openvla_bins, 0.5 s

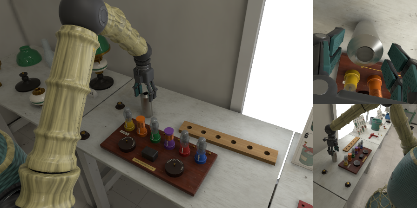R -53 -46 1229, 4 79 61, 83 31 -46, 72. Camera 852, -5 -78 -62

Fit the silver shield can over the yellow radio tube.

131 160 154 128 128 128 165
